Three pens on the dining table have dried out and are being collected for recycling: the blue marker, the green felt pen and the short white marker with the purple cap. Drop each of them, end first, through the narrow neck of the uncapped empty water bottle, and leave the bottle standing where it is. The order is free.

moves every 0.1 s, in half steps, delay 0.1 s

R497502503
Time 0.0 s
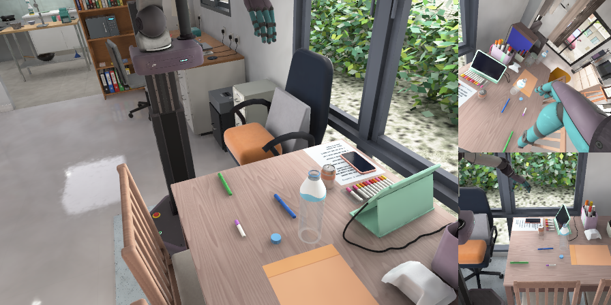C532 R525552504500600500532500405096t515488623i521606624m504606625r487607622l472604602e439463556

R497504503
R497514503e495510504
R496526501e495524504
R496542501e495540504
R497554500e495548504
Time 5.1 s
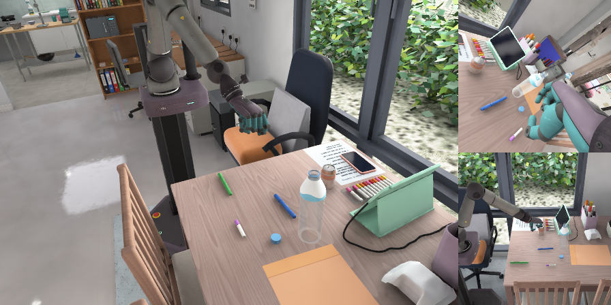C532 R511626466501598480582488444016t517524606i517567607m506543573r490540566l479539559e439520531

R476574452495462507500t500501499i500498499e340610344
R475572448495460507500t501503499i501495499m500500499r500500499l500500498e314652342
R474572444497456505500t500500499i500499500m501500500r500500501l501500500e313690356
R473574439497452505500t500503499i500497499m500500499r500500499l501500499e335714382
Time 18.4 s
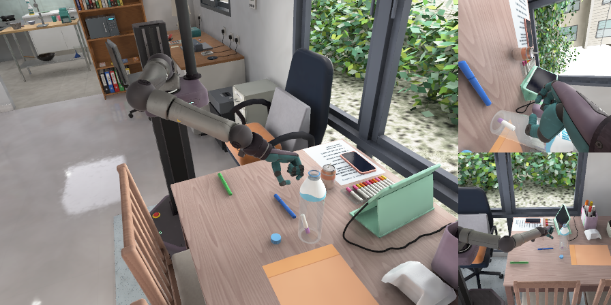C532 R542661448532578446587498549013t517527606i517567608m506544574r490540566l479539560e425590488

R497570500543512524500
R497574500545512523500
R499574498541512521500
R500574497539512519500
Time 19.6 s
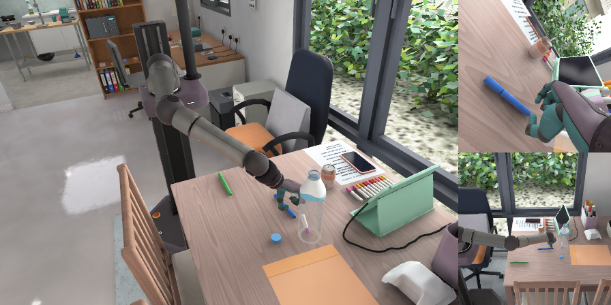C532 R542686449509597477592500538013t517527606i517567608m506544574r490540566l479539560e443606492

hold
hold
R498518501
R498534501
R498546501
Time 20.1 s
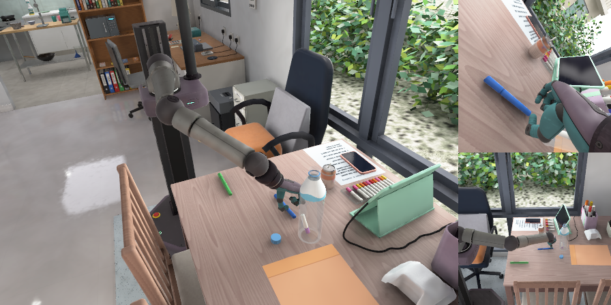C532 R541688449509597477592500538013t517527606i517567608m506544574r490540566l479539560e443608492

R498548501t501505500i501495500
R498540501
R498532501i501495500
Rt500502500i500495500
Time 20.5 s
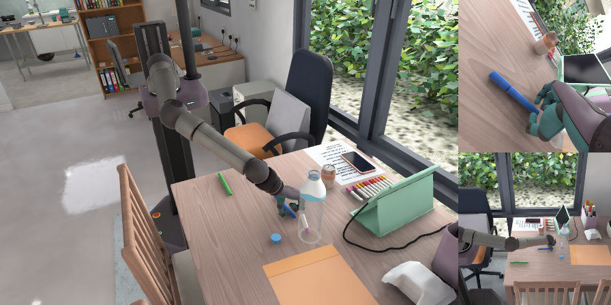C532 R541695449509597477592500538007t518531606i518563608m506544574r490540566l479539560e445612494

Ri500495500
Rt500502500i501495500
Ri500498500
Rt500501499i500499499l500500499
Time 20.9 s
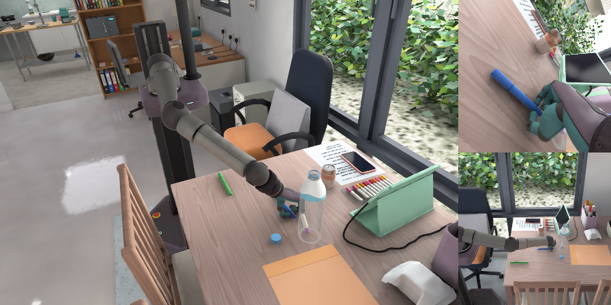C532 R542696449510597477592500538004t518532607i519558608m506544574r490540566l479539560e446613494

Rt500503498i500497498m500500497r500500497l500500498
Rt501505497i501495497l501500497
Ri501495498m500500497r500500497
Rt500505498i501494498m500500497r500500497l501501497
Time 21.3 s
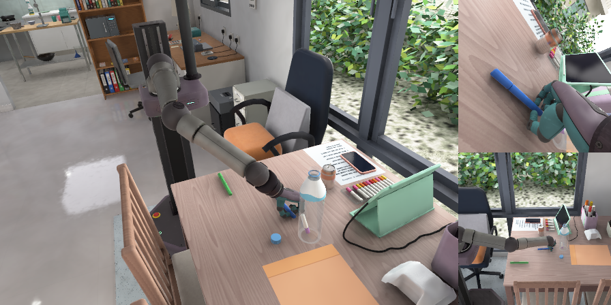C532 R542696449509597477592500538002t518534605i518558607m507544571r490540563l479539557e446613494

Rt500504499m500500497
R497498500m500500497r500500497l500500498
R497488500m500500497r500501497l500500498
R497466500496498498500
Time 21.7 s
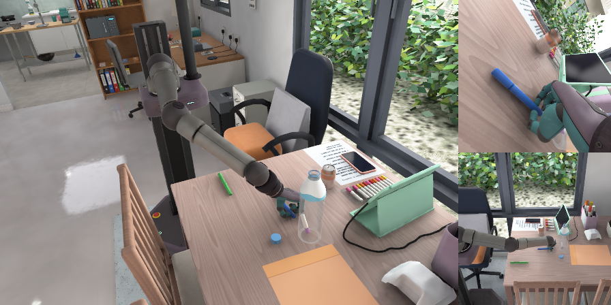C532 R542696449509597477592500538002t518534606i518558607m507544567r490540560l479540554e446613494

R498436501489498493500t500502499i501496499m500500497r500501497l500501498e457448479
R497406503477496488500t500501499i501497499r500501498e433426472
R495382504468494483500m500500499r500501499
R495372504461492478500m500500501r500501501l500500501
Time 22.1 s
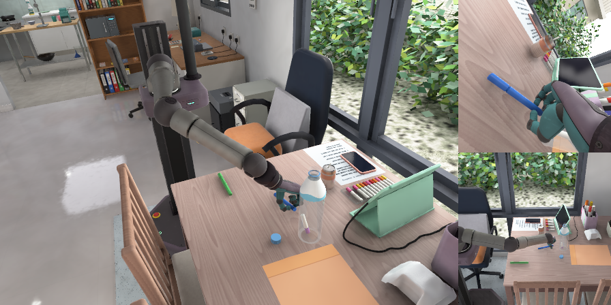C532 R542683449515594468592499540002t518534606i519558608m507544565r490542557l478541552e437604490

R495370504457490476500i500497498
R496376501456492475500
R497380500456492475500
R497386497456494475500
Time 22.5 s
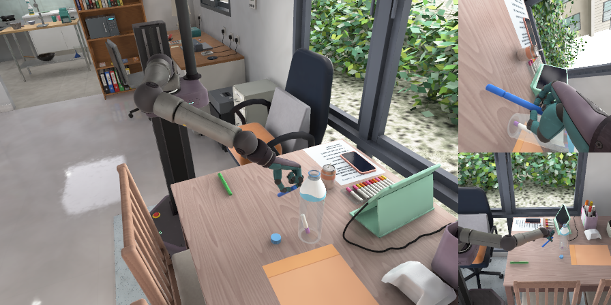C532 R542662448529580448589497545002t518534606i518559608m507544566r490542558l478541553e426588488

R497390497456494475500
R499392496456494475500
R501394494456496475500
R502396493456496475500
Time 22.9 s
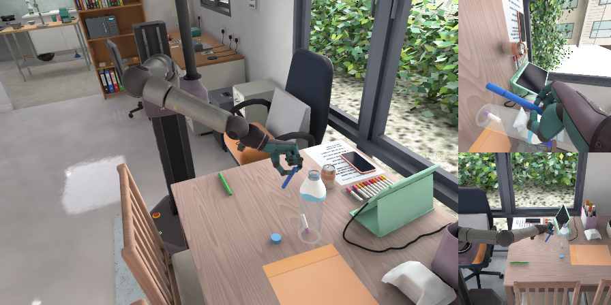C532 R542643446541560431588496548002t518534606i518559608m507544566r490542558l478541553e422574490

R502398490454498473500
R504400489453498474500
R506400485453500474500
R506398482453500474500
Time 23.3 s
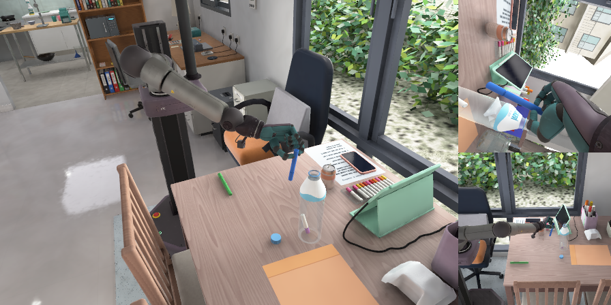C532 R544626444549534420586496550002t518534606i518559608m507544566r490542558l478541553e424561494

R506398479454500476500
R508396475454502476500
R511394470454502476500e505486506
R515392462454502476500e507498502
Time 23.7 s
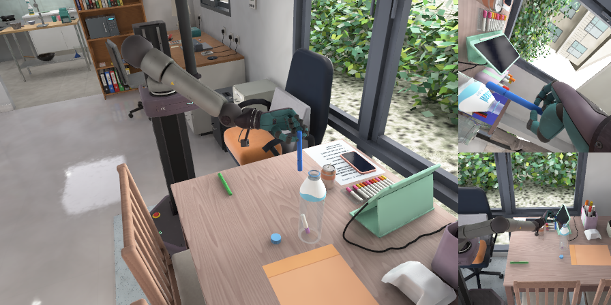C532 R546608440551506414586497551002t518534606i518559608m507544566r490542558l478541553e426556496

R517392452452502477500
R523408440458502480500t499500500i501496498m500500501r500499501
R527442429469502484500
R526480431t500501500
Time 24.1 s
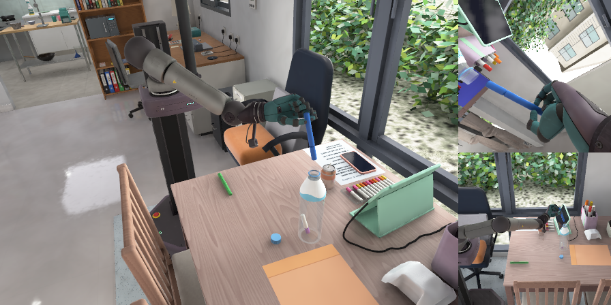C532 R549591430549480415586499551003t518533606i519558607m507544566r490541559l478541553e429559495

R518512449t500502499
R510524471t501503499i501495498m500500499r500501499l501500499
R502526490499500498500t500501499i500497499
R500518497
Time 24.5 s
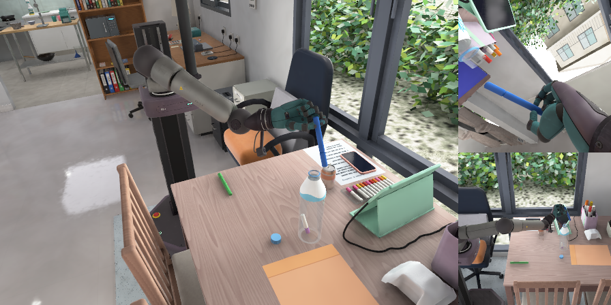C532 R552593424549477416586499551003t518533607i519558608m507544566r490542559l479541553e434565493

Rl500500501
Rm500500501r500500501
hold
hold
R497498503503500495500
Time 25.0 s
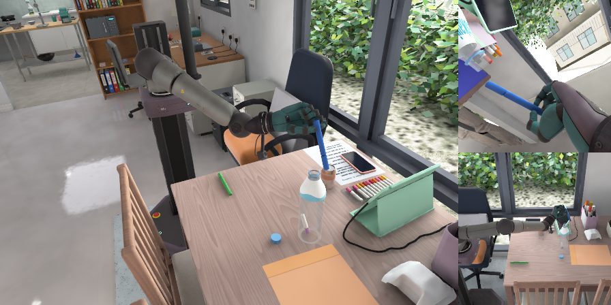C532 R552595423549476416586498551003t518533606i518558608m507544566r490542559l478541554e434566493

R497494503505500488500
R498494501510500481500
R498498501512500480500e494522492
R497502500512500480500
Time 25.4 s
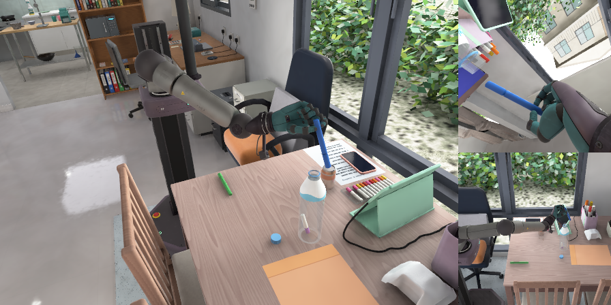C532 R553594423547476415586489550003t518533606i518558608m507544567r490542559l478541554e434569492

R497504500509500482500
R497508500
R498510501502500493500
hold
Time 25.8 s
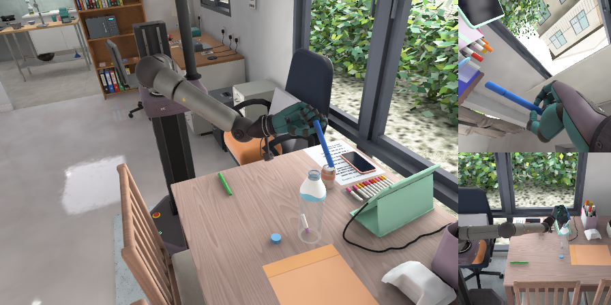C532 R552595423545476414585481550003t518533606i518558608m507544567r490542559l478541554e434573491

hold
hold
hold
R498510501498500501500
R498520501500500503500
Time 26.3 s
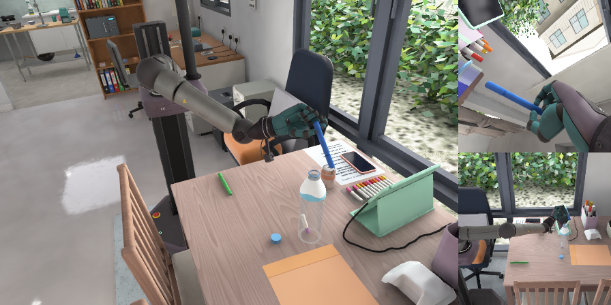C532 R553596423545476414585481550003t518533606i518558608m507544567r490542559l478541554e434573491

R498530501
R498530501
R497530503
R497526503
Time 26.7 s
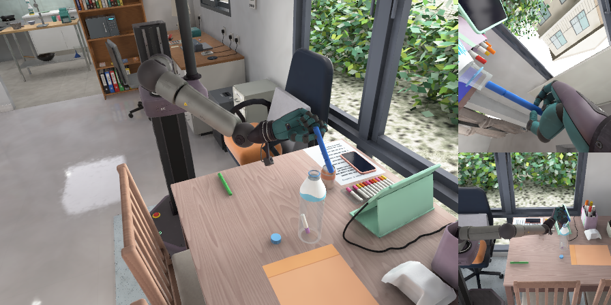C532 R553601423545477414585481550003t518533606i518558608m507544567r490542559l478541554e435575491

R497520503
hold
hold
R498500501
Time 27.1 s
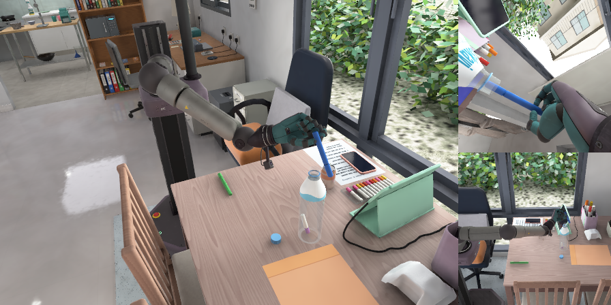C532 R553603423545477414585482550003t518533606i518558608m507544567r490542559l478541554e436577490

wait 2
R498512501
R498526501
R498550501
R498566501
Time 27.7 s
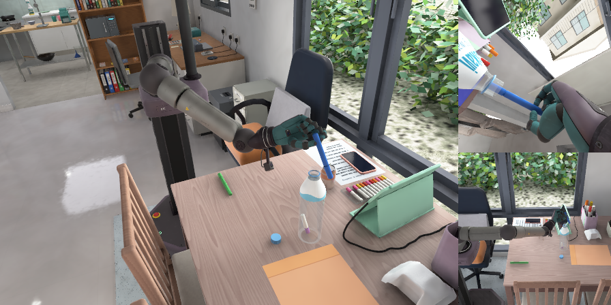C532 R553606423545477414585482550003t518533606i518558608m507544567r490542559l478541554e436579490

R498578501
R497578500e509546498
R496564501
R497548503
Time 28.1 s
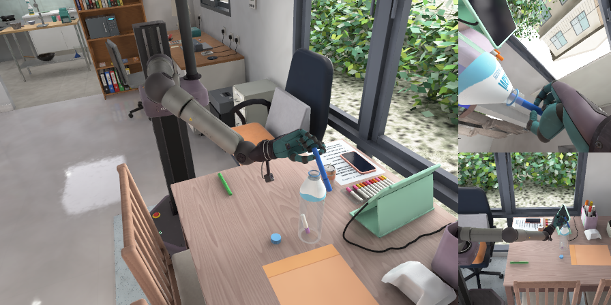C532 R553618423545477414585482550003t518533606i518558608m507544567r490542559l478541554e439587490

R497530503i500499500
R498518501t500499500i500501500
Rt500496502i500503500
Rt500494501i500505499
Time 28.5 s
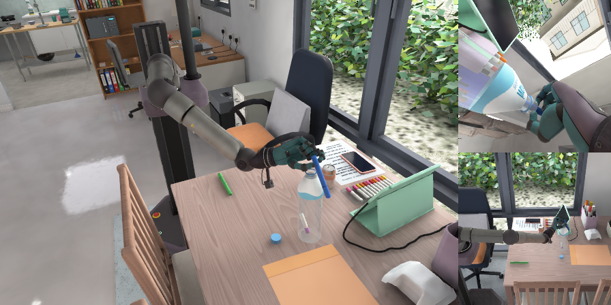C532 R553622423545477414585481550005t518532607i518560608m507544567r490542559l478541554e440590490

Rt500491501i499509500m500500503r500499503l500499502
Rt500496500i499507500m500499505r500498503l501498503
Rt499499499m500500506r500498504
Rr500499503l501499502
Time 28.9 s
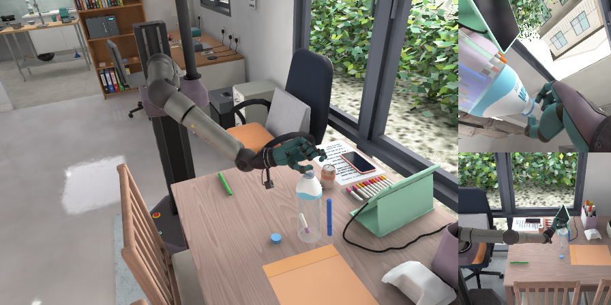C532 R553622423545477414585482550015t518525607i517568608m507543571r490540563l479539556e440590490

R494498505m500500503l500500502
R488494510r500500502
R475490520505500503500
R461490535512502508500l500500501
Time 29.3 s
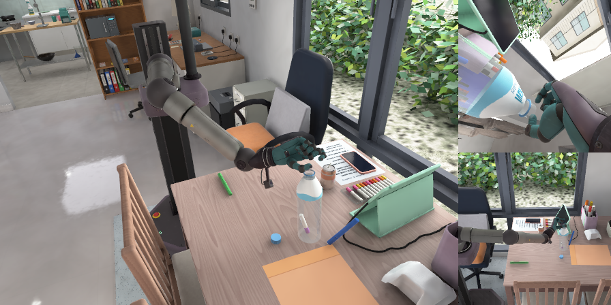C532 R552622424545478414585482550015t517526607i517568608m507543574r491540565l479539558e438589489

R446496550523502515500
R435506562531502519500
R430514566539502522500e418412511
R431522567543504524500
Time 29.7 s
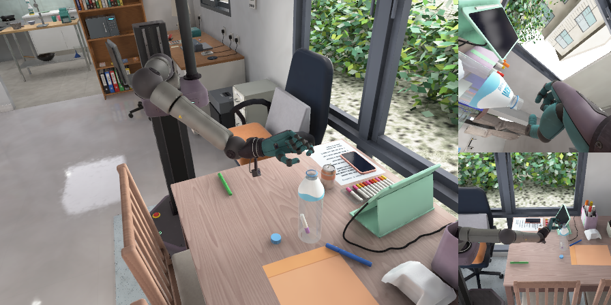C532 R542623433546495411587482546015t517526607i517568608m507543574r490540566l479539559e426577489

R433528566543504524500
R437532565543504524500
R439534561543502524500
R440534560543502524500
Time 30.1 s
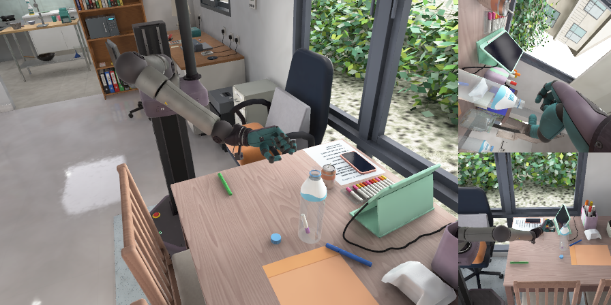C532 R532628443543522412590484540015t517526607i517568608m507543574r490540566l479539559e418565493

R441536557543504524500
R444538557545504523500
R445540553545504523500
R447542552545502523500
